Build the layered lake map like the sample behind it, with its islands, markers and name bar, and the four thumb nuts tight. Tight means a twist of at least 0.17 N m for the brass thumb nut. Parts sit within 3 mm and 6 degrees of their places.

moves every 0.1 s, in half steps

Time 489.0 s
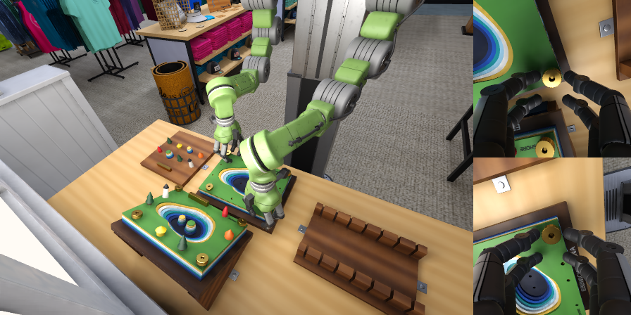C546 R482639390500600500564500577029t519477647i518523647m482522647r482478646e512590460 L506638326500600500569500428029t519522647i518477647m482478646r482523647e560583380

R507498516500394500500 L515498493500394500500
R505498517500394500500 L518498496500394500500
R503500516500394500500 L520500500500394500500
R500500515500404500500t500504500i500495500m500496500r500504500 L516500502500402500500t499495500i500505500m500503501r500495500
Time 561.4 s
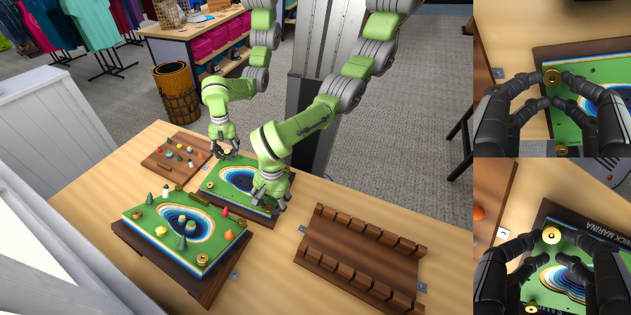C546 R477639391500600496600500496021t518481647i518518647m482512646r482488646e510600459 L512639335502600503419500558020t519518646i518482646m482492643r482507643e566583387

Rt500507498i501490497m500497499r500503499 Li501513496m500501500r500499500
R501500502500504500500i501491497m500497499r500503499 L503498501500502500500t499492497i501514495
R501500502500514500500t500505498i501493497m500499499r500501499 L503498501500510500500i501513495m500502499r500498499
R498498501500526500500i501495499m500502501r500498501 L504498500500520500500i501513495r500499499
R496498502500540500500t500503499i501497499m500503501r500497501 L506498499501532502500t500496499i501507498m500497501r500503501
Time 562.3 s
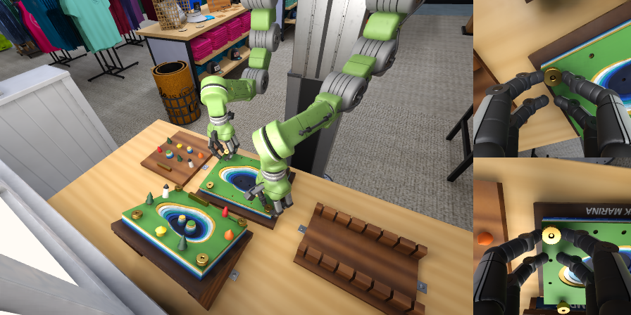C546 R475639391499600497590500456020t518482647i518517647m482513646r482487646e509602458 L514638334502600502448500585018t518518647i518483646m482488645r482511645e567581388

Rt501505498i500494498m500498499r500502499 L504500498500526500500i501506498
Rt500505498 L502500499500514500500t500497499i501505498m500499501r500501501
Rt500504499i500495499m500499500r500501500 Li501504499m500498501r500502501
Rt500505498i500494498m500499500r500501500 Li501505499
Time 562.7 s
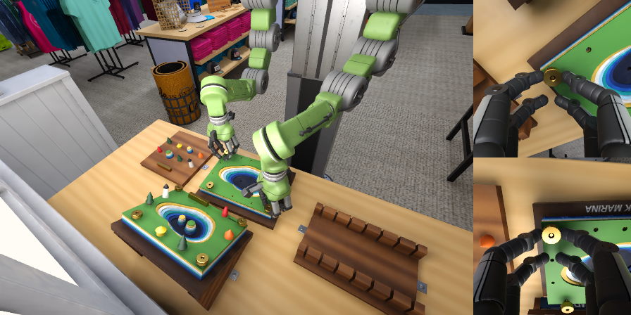C546 R475639391499600497589500454020t518481647i518518647m482512645r482488645e509602458 L514639334503600502459500591021t519518647i518482647m482486646r482512646e567580387

Rt500506498i500493498m500498500r500502500 Li501505498
Rt500505498m500499500r500501500 Lt500497499i501504499
Ri500494498 Lt500499500i500501500m500501500r500499500
Rt500504499i500495499m500502501r500498501 Lt500501500i500499500m500499500r500501500
Ri500496499 Lt500502500i500499500
Rt500503499m500503501r500497501 Lt500502500i500498500m500497500r500503500
Lt500503500i500498500m500497500r500503500
Ri500497499 Lt500505500i500495500m500493500r500508500
Lm500492501r500509501
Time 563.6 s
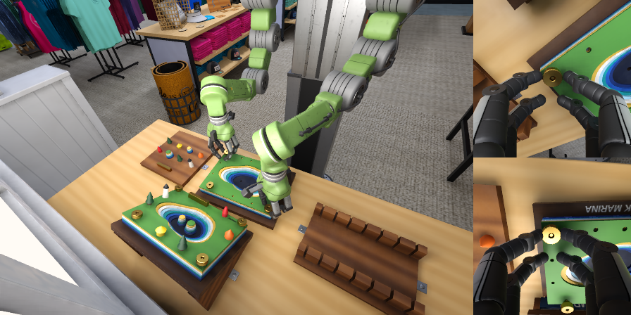C546 R475639392499600497589500454018t518483646i518517647m482513646r482487646e509602458 L514639334503600502459500591028t519523647i518478647m482483646r482516646e567580387

hold
Rm500501500r500499500 Lm500496501r500505501
Ri500497499 Lt500499499
Rt500503499i500494498m500498499r500502499
Rt500506498i500491497m500495498r500505498 Lm500499500
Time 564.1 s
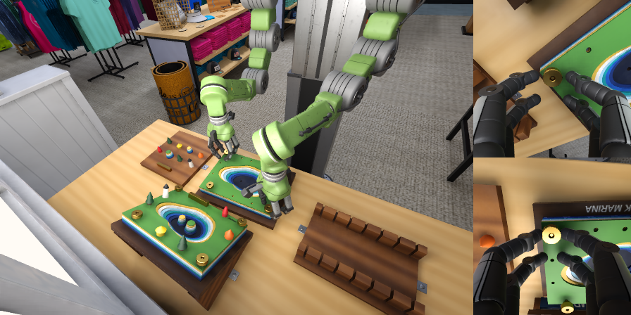C546 R475639392499600497589500454021t518482647i518518647m482514646r482486646e509602458 L514639334503600502459500591033t519524646i518475647m482476647r482524647e567580387

Rt500508497i500488496m500492497r500508497
Rt501509497i500487496m500492497r500508497
Rm500495498r500505498
Rt500508498i500489497m500499500r500501500 L503498501500496500500
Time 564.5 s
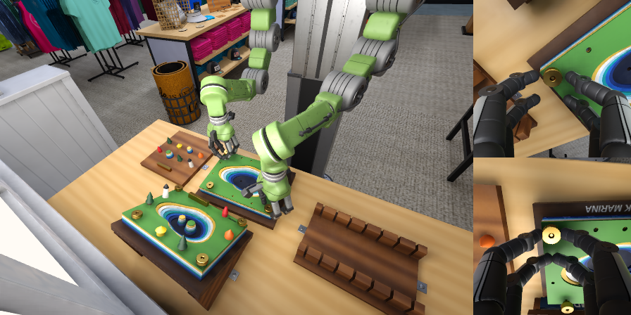C546 R475639391499600497589500454020t518482646i518517647m482507643r482493643e509602458 L514639334503600502459500591033t519524646i518475647m482476647r482524647e567580387

Rt500506498i500491497m500502501r500498501 L502496504500480500500
Rt500505499i500493498m500503502r500497502 L499496507500458500500
Rt500504499i500494498m500504501r500496501 L494498511500430500500
Ri500495498m500504501r500496501 L491498510500408500500
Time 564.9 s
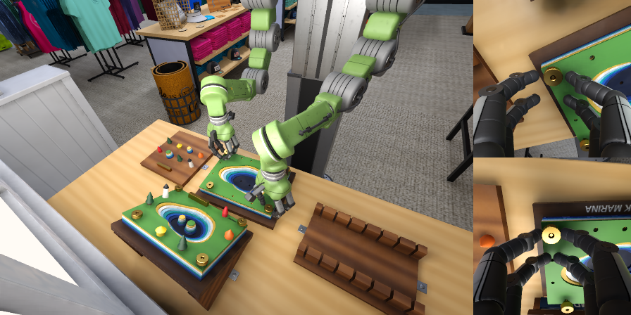C546 R475639391499600497589500454020t518481647i518517647m482509645r482491645e509602458 L513638335502600503433500574033t519524646i518475647m482476647r482524647e567582387

Rt500504499i500496499r500496501 L489498509500400500500
Rm500503501 L488498508500400500500
Rt500503499i500496499 L487498506500398500500
L487498501500398500500
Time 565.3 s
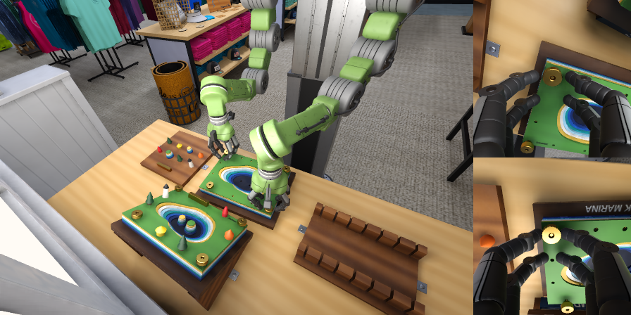C546 R475639391499600497589500454021t518481647i518518647m482513646r482487646e509602458 L511638336500600504400500510033t519524646i518475647m482476647r482524647e566585387

Ri500496499r500499500 L488498499500398500500
L488498497502398499500
Rt500504499 L489500494502396499500
Ri500494499m500499500r500501500 L490498491500398500500
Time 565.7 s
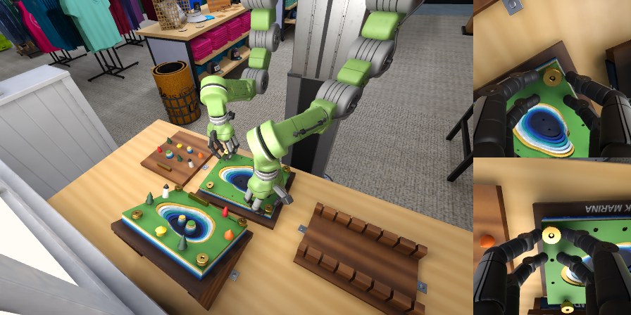C546 R475639391499600497589500454021t518481647i518518647m482513646r482486646e509602458 L508638335498600503421500439033t519524646i518475647m482476647r482524647e564587386

Rt500505498i500493498m500498499r500503499 L493498490500398500500
L495500489500398500500
Rt500504499i500494498m500499500r500501500 L499500487500398500500
L501498488500400500500t500498501i500504500m500503500r500497500
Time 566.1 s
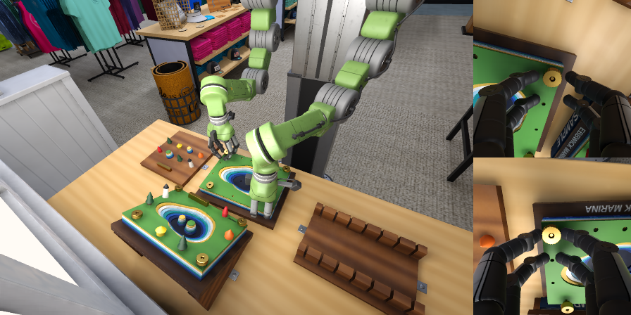C546 R475639392499600497589500454020t518481647i518518647m482512645r482489645e509602458 L506639333496600501485500401033t519524646i518475647m482476647r482524647e564589385

Rt500505499i500493498m500499500r500501500 L502498490500420500500t500496501i500506500m500505500r500495500
Ri500494498r500501500 L501500493500442500500t500495500m500505500r500495500
Rt500504499i500495498m500501500r500499500 L501498497500468500500t500494500i500505500m500505500r500495500
Lt500495498i500507498m500506498r500494498
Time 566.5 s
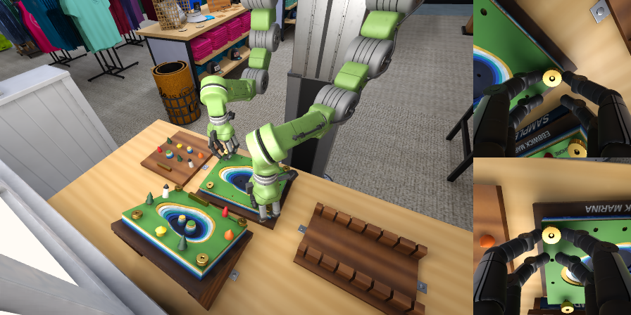C546 R475639391499600497589500454020t518481647i518518647m482511645r482489645e509602458 L506639331496600499529500404023t519519647i518480647m482481647r482519647e563590384

Ri500496499 L503500501500498500500t500486494i500521491m500519492r500480492
Rt500503499m500502501r500498501 Lt500478490i500532484m500529485r500471485
Lt500480491i500529486m500522489r500478489
Ri500496499 Lm500515493r500486493
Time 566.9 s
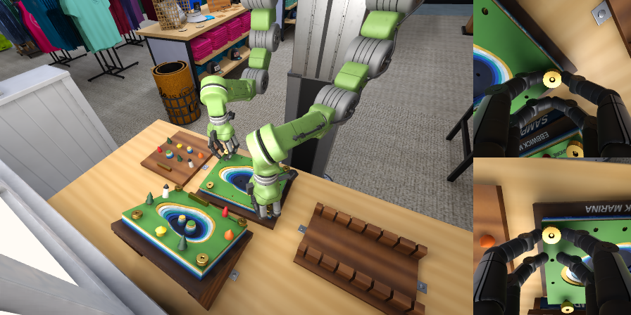C546 R475639392499600497589500454021t518481647i518518647m482513646r482487646e509602458 L506639331496600499530501405018t519517646i518483646m482494641r482505641e563590384

Lt500481492i500528487m500513494r500487494
Ri500497499r500499500 Lt500483493i500525489m500511495r500489495
Rt500504498i500495498m500499499r500501499 Lt500486495i500522491m500508497r500492497
Rt500509497i500488496m500492497r500508497 Lt500487495i500520492m500506498r500494498
R501500502500502500500t500514494i500480492m500485493r500516493 L498498501500502500500t500489496i500518494m500504499r500496499
R501500502500510500500t501521491i500471486m500477488r500523488 L498498501500510500500t500490497i500515495m500502500r500498500
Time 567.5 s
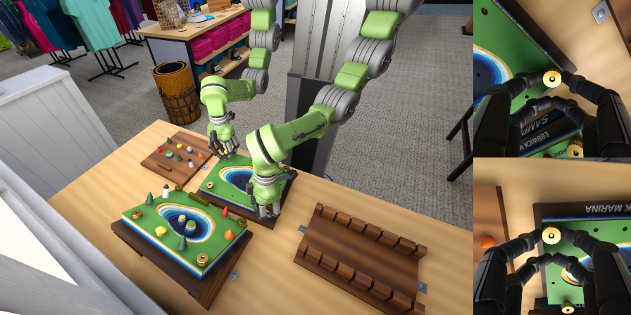C546 R475639392499600497588500452019t518482646i518517647m482506643r482494643e509602458 L506639331496600499529501404019t519517646i518482647m482494643r482506643e563590384

R499500503500520500500t501522490i500470485m500481489r500519489 L499498503500520500500t499492497i500513496m500499500r500501500
R497498503500532500500t501520492i500472487m500484492r500516492 L500498504500532500500t499494498i500510497m500497501r500503501
R496498506500542500500i500474488m500485493r500514493 L499498507500540500500t499496498i500508497m500495501r500504501
R498498505500538500500t500519492m500486493r500513493 L499498507498538501500t500497499i500507498m500494502r500505502
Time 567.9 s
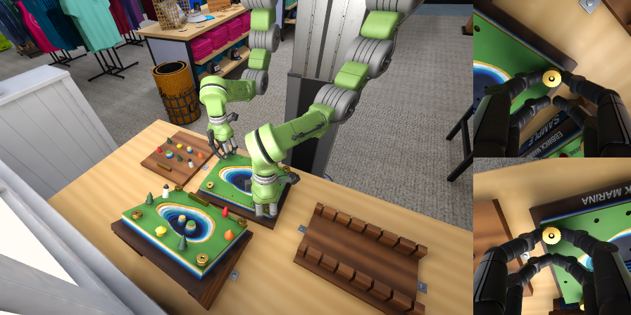C546 R474639392498600497574500432018t518483646i518517647m482505643r482495643e509603458 L506639332496600500506501400020t519518646i518481647m482490644r482509644e563589384

R500498504500528500500t500517493i500476489m500488494r500512494 L501498506498528501500i500506498r500505502
Rt500516494i500478491m500490495r500510495 L502498504500516500500t500494498i500511496m500501500r500499500
R501498502500504500500t500515494i500479492m500491496r500509496 Lt500491497i500514495m500506498r500495498
Ri500480492m500492496r500508496 Lt500494498i500510497m500502499r500498499
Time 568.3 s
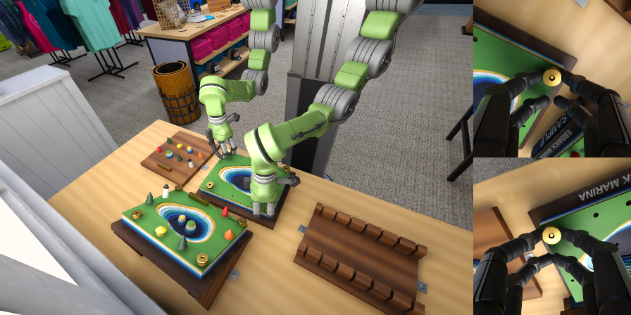C546 R474639392498600498567500426019t518482647i518517647m482506643r482494643e509603458 L506639332496600501496500400020t519517646i518482647m482491644r482509644e563589385

Rt501514495m500493497r500507497 Lt500494498i500511496m500501499r500499499
Rt501513495i500482493m500494497r500506497 Lt499495498i500509497m500498501r500502500
Rt501512495i500483493 Lt499491497i500515495m500504499r500496499
R501500502500502500500t500512496i500483494m500495498r500505498 L503498501500502500500t500487495i500521492m500510496r500490496
R502500504500508500500i500484494 L502498504500510500500t500483493i500526489m500515493r500485493
R502498504500516500500 L502500505500520500500t500482492i500527487m500514493r500486493
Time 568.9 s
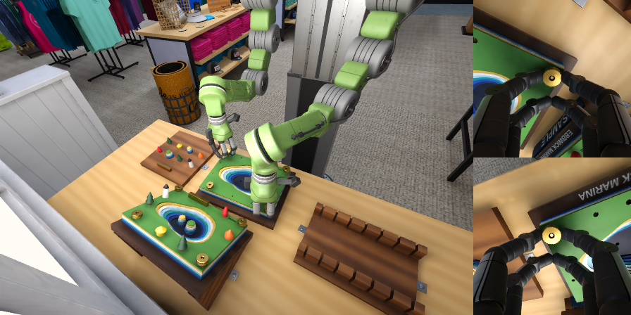C546 R474639393498600498566500425019t518482647i518517647m482506643r482494643e509603458 L506639332496600501493500400019t519517646i518482647m482494642r482506642e563589385

R500500504500524500500t501511496m500496498r500504498 L502498505498532501500t500480491i500529486m500515492r500485492
R500500504500530500500t501510496i500486495m500497499r500503499 L503498507498540501500
R500498504500528500500i500487495m500498499r500502499 L505498506500538500500t500483493i500525489m500511495r500489495
R500498504501522502500t500509496m500499499 L504498505500528500500t499482493i500526488m500512494r500488494
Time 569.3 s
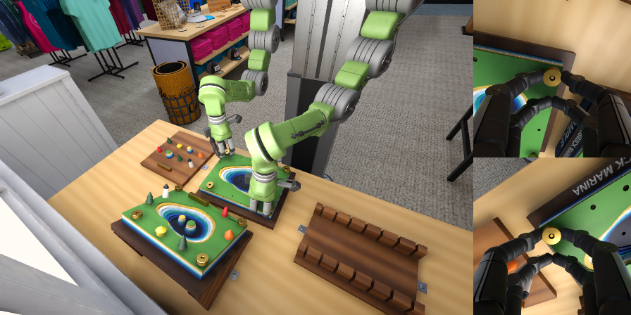C546 R474639393498600498550500414020t518482647i518517647m482506644r482493643e509604458 L506639333496600501468500405018t519517646i518483647m482494642r482505642e563588385

Rt500509497i500487496r500502499 L503498503500514500500t499484494i500523491m500509496r500491496
R500500500498504501500t500510497i500485495m500496499r500503499 L503498501500506500500t499483493i500525489m500511495r500489495
R500500500t501513495i500481492m500492496r500508496 Li500524490m500510495r500490495
Rt501514494i500480492m500491496 L501500502t500485494i500522491m500508496r500492496
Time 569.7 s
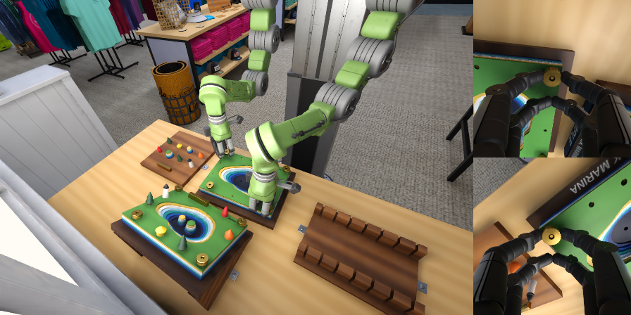C546 R474639394497600498546499411019t518482647i518517647m482506643r482494643e509604458 L506639334496600501462500408018t518517647i518483647m482494643r482505643e564588385

Rt500513495i500482493m500494497r500506497 Lt500486495i500520492m500506497r500494497
R498498501500508500500i500483494 L502498504500508500500t500487495i500519493m500505498r500495498
R499498503500516500500i500482493m500494497r500506497 L503498503500516500500
R497498503500524500500 L504500505500524500500t500488495i500518493m500504498r500496498
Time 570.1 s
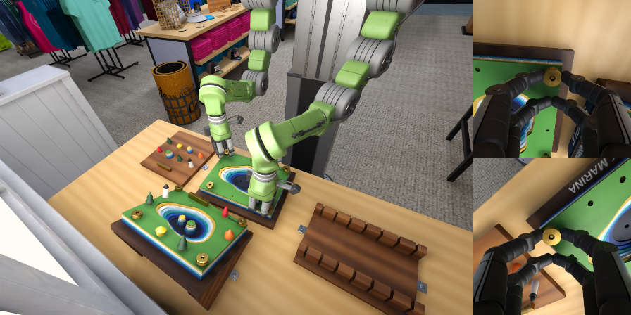C546 R474639394498600498541499409019t518482647i518517647m482506643r482494643e509604458 L506638334497600502457500410019t519517647i518482647m482494643r482506643e564588385

R497498503501530502500e501492502 L504500505500530500500i500517493e500500500
R497498503501528502500 L502500505500528500500t500489496i500516494m500503499r500497499
R500498504500520500500 L502500504500520500500t499492497i500512496m500499500r500501500
R502498504500512500500 L503498503500512500500t499490497i500514495m500501500r500499500
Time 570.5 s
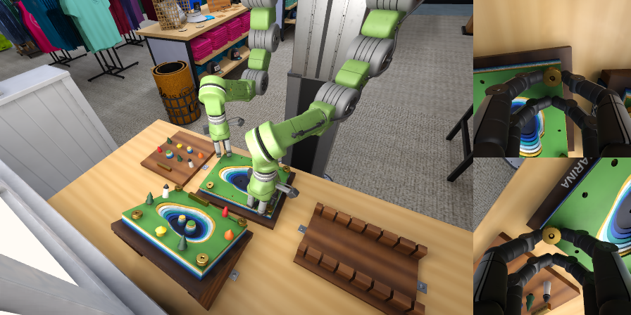C546 R473639394497600499523500403019t517482647i518517647m482506643r482494643e509603459 L506639335497600502441500419019t519517647i518482647m482493643r482507643e564588386

Lt499489496i500516494m500503498r500497498
Lt499487495i500519493m500506497r500494497
L501500502i500518493m500505498r500495498
Rt501515494i500479491m500490495r500510495 Lt500485494i500521492m500508497r500492497
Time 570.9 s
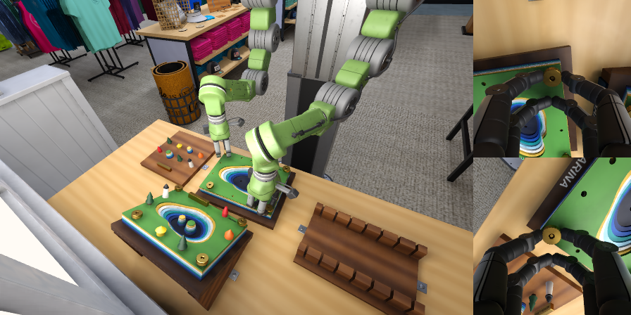C546 R473639394497600500521500402019t517482647i518517647m482506643r482494643e509603459 L507639335497600502439500421019t519517647i518482647m482494643r482506643e564588386

Rt501524489i500467483m500479488r500521488 Lt500477489i500533484m500519490r500481490
R501498502500502500500t501528485i500461477m500473483r500527483 L501498502500502500500t500472485i500539477m500525484r500475484
R501498502500510500500t501528485 L503498503500510500500t499473486i500539478m500524485
R502498504500518500500 L503498503500518500500r500476485
R501498506498530501500t501527486i500462478m500475484r500525484 L504498505500528500500i500538479m500523486r500477486
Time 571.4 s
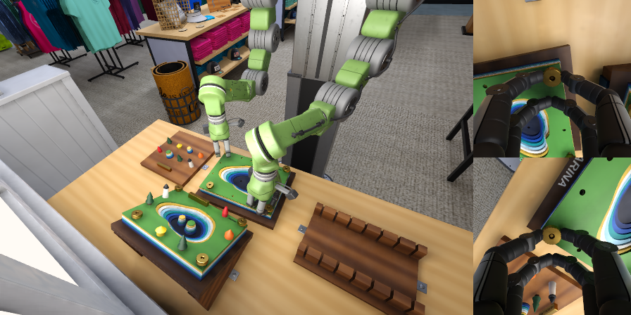C546 R473639395497600500517500401017t518483646i518517646m482505643r482495642e509603459 L507639335497600503436500423017t519516646i518483647m482495642r482505642e564588386

R501498506498538501500 L505498506501536502500
R501498506500534500500 L505498506499534503500
R502498504500524500500i500463479m500476485r500524485 L504498505498526501500
R501498502500514500500 L503498503500514500500
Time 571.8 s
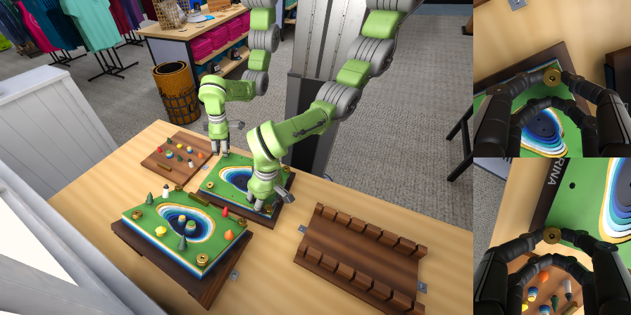C546 R473639396497600500492500400017t518483646i518517647m482505643r482495642e509604459 L507639335497600503419500441018t519516646i518483647m482495642r482505642e565588386

hold
hold
R503498501500508500500 L503498503500510500500
R502498504500520500500 L503500503500520500500
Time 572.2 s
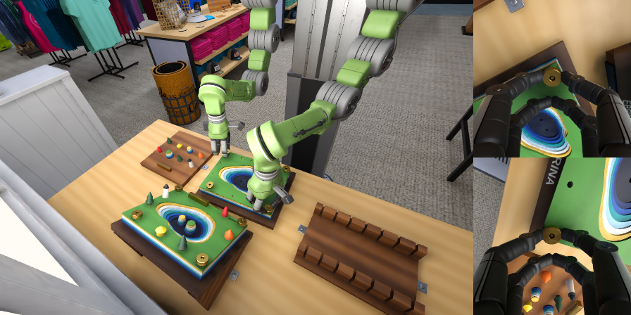C546 R473639396497600500488500401017t518483646i518517647m482505643r482495642e509604459 L508639336498600503416500445018t519516646i518483647m482495642r482505642e565587386

R502498505500530500500e501490502 L506500504500530500500e499500498
R502498505500538500500 L506498504500536500500
R504498505500534500500 L506498504498534501500
R503498503500526500500 L506498504498526501500
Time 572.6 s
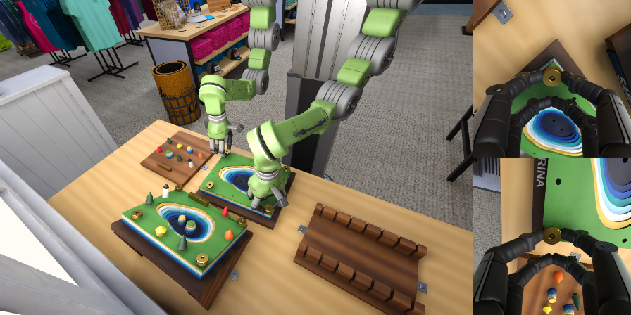C546 R473639397497600501465500406017t518483646i518517647m482505643r482495642e510603460 L508639336498600504406500466018t519516646i518483647m482495642r482505642e565587387

R501498502500514500500 L503498503500514500500
R501498502
hold
hold
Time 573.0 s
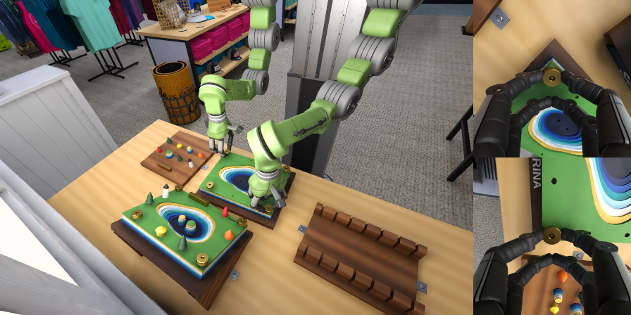C546 R473639397497600501460500408017t518483646i518517647m482505643r482495642e510604460 L509639336499600504404500471018t519516646i518483647m482495642r482505642e565587387

R503498501500508500500 L503498501500510500500
R503498503500518500500 L505498502500522500500
R504498505500528500500 L507498501498534501500
R504498505500534500500 L507500501498542501500
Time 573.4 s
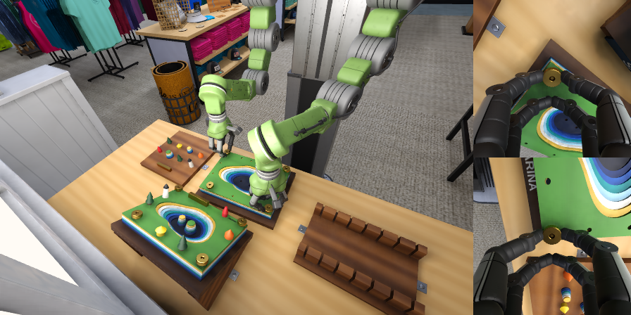C546 R474639398497600502448500415018t518483646i518517647m482505643r482495642e510604460 L510639336499600503401500489017t519516646i518483647m482495642r482505642e565587387

R504498505500532500500 L507498501500538500500
R503498503500524500500 L507498506503528501500
L503498507500516500500t499474487i501536480r500478486
L501500508500506500500
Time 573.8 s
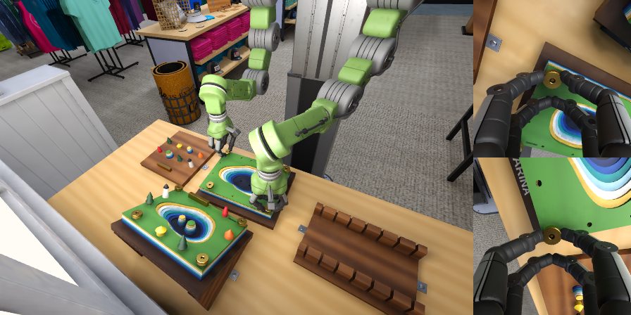C546 R474639398498600503437500422018t517483646i518517646m482505643r482495642e510604460 L510639335500600503400500506016t519516646i518484647m482495642r482505642e566586387

R501498502 Li501535481m500522487r500478487
hold
Lt499481492i501528487m500517491r500483491
Lt500493498i500510497m500506498r500494498
Lt500501500i500499500m500499500r500501500
Lt500501500i500499500
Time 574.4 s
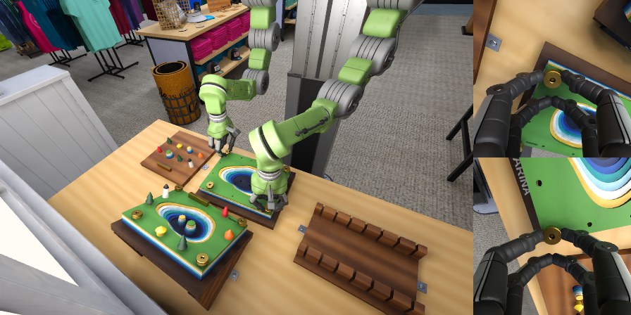C546 R474639398498600502437500422018t517483646i518517647m482505643r482495642e510604460 L510639336500600503400500506019t520517647i518482647m482494643r482506643e566586387

Lt499501499i500499499m500499499r500501499
L502500504t499502499i500499499m500498499r500502499
Lt499505500i500496500m500492501r500508501
Lt499508500i500494500m500487503r500513503
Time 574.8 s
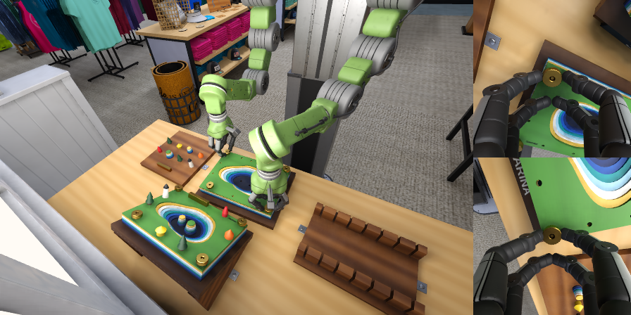C546 R474639398498600502437500422018t517483646i518517647m482505643r482495642e510604460 L510639336500600504400500506025t519521646i518480647m482491642r482509643e566586387

Lt500505500m500487503r500513503
Lt500501500i500497500m500490503r500510503
Lr500506502
Lm500497501
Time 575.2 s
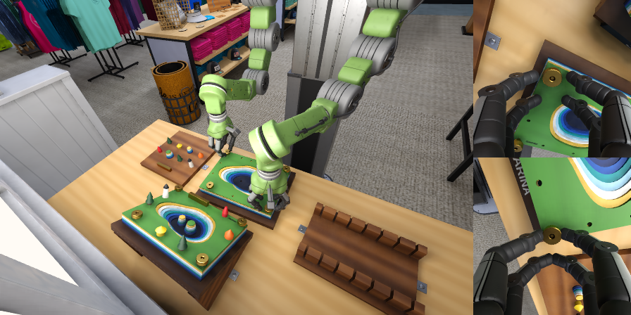C546 R474639398498600502437500422018t517483646i518517647m482505643r482495642e510604460 L510639336500600504400500506034t519525646i518475647m482477646r482523646e566586387

Lr500502500
Ri499463480 Lm500499500
Ri499463480 Lm500499500r500501500
Ri499463480
Ri499463480 L501496502
Ri499463479
Ri499463479
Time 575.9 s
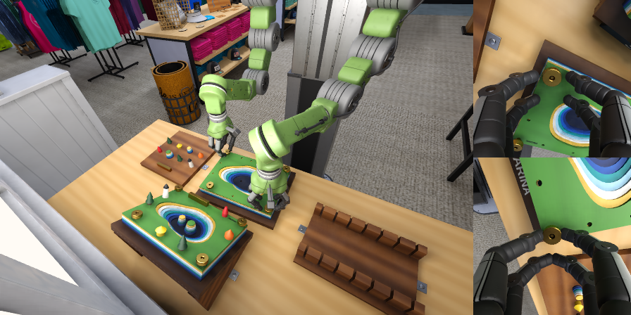C546 R474639398498600502437500422018t517483646i518517647m482505643r482495642e510604460 L510638336500600504400500506033t519524646i518475647m482476646r482524647e566586387

Rt501526487i498463480 L503492501
Ri498463480 L503482501
Ri498463479 L503474501
Ri498463479 L502470504500496500500i500501500m500501500r500499500
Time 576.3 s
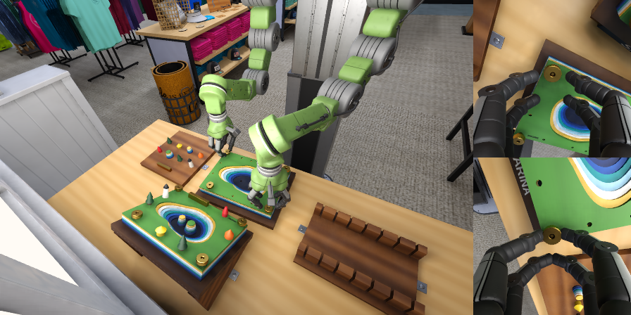C546 R474639398498600502437500422018t517483646i518517647m482505643r482495642e510604460 L510635336500600504400500506033t519524646i518475647m482476646r482524647e566585387

Ri498463479 L501472508500480500500t500496499i500507498m500506498r500493498
Ri498463480 L501482513500460500500t499500500i500501500m500501500r500499500
R503498503500504500500i498463480 L502492519500432500500t500500501
R504498505500506500500i498463480 L504498524502410499500t500501501i500498501
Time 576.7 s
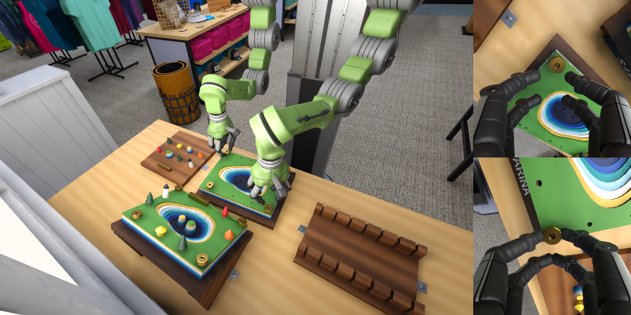C546 R474639398498600502436500423018t517484646i518517647m482505643r482495642e510604460 L510632339498600503405499468031t518524647i518477647m482478646r482522646e566586388

R505498506500506500500i498463480 L505498526502398499500
R509498509500506500500i498463479 L507498525500394500500
R509500511500508500500t502525488i498463480m500477486r500523486 L511498524500392500500
R510500513500508500500t502523489i498463481m500478487r500522487 L514498522502392499500
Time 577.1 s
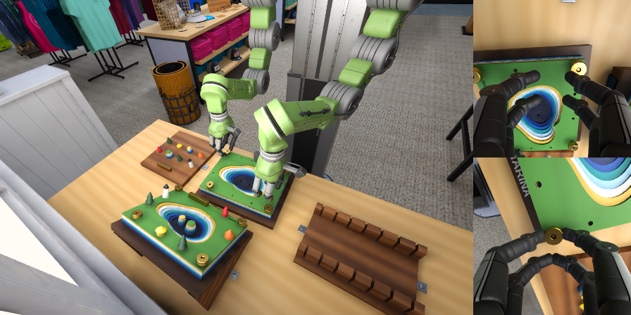C546 R475639399498600502433500426017t518486646i518519647m482505643r482495642e511604461 L512631344496600501456499410031t518524647i518477647m482477646r482523647e569591392

R510500513500508500500t501522489i498464481m500479488r500521488 L516498521502392499500
R508500514500508500500t500519491i498465483m500480489r500519489 L517498519502392499500
R508500514502506499500t499517492i498467484m500482490r500518490 L520500520502390499500
R508500512502504499500t500515493i498468485m500484491r500516491 L522500521501390497500
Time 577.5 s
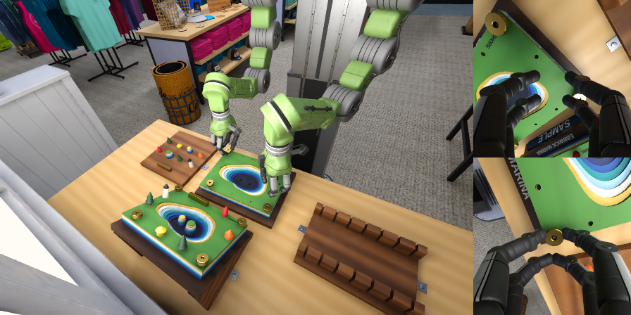C546 R476639400498600502429500430017t519486646i518519648m482505643r482495643e512604463 L516632347496600499534500406031t518523647i518477647m482477646r482523647e572596396

Rt500514493i498469486m500485492r500515492e508470514 L527498521501392497500e520498520
R504500509500502500500t500514494i498470487r500514493 L529498522500392500500
R503500507i498471487m500486493 L533498525500392500500
Rt500513494i498471487r500513493 L534498527502392499500
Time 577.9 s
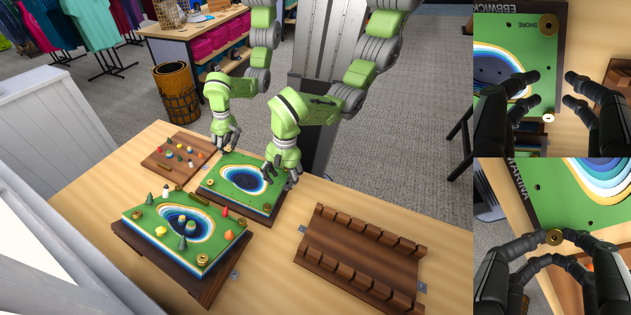C546 R477639401497600502428500431017t519486646i518519648m482505643r482495643e512604464 L522631352498600497591501459031t518523647i518477647m482477646r482523647e577597400

Ri498472487m500487493 L533500529502392499500
R502500504t500512495i498472488m500488494r500512494 L534500533502392499500
R502500504i498473488 L534498537502392499500
Ri499473488 L535498539501392497500
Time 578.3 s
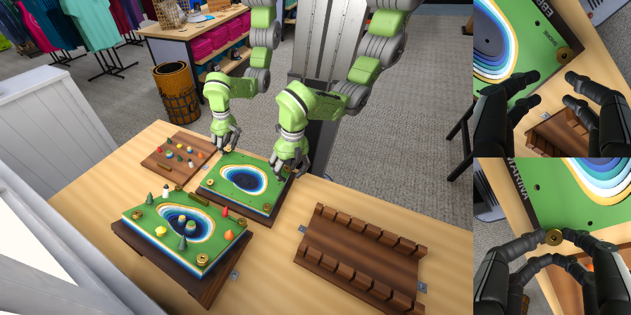C546 R477639401498600502428500431017t519486646i518519648m482505643r482495643e512604463 L529631359500600497593501537031t518523647i518477647m482477646r482523647e583598406

Ri499473488 L530500539499400498500
Ri499474488m500489494r500511494 L527500536500412500500
L518498527500436500500
L510498517502462499500
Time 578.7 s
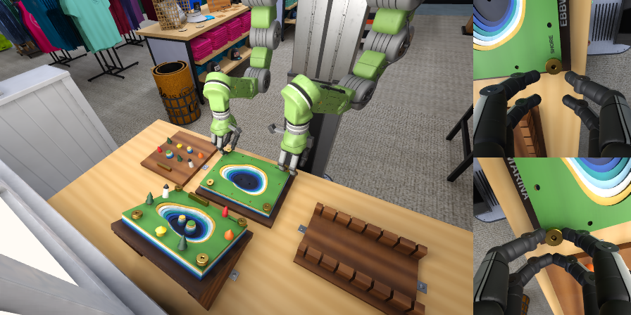C546 R477639401498600502428500431017t519486646i518519648m482506643r482494643e512604463 L534631365502600498559501581031t518523647i518477647m482477646r482523647e589597411

L504500509502484499500
Ri499473488m500488494r500512494 L502500504500496500500
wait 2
Rt500510496i500479491m500490495r500510495
Rt500503499i500492498m500497499r500503499
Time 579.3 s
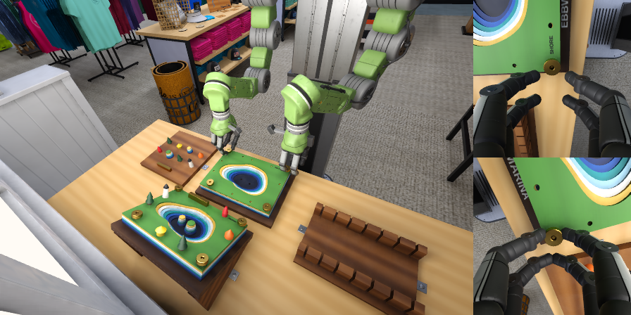C546 R477639401498600502428500431017t519486646i518519647m482506643r482494643e512604463 L534632366503600498555500583031t518523647i518477647m482477646r482523647e589596412

Rt500499500i500501500m500501500r500499500
Rt500499500i500501500m500501500r500499500
Rt500498500i500501500m500502500r500498500
Rt500497500i500501500m500502500r500498500
